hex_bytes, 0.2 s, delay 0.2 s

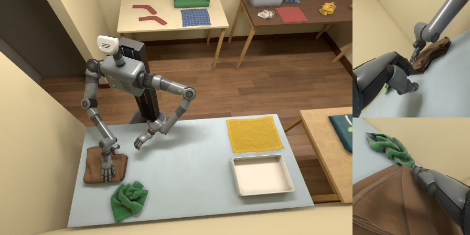R -496 1319 252, 1 97 -25, 3 -25 -97, 28, tips 58 103 74, 33 143 96, 6 153 101, -22 144 97. L -298 1266 427, -42 80 -43, 57 60 56, 31, tips 17 -23 124, 26 -71 125, 6 -71 125, -15 -71 121. Base. Camera 1329, 0 88 47, 100 0 0

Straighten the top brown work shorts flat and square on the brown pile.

7E07D3890800800800B57800800800800800800800800800800800800800800800800800800AE6800800800800800800800800800800800800800800800
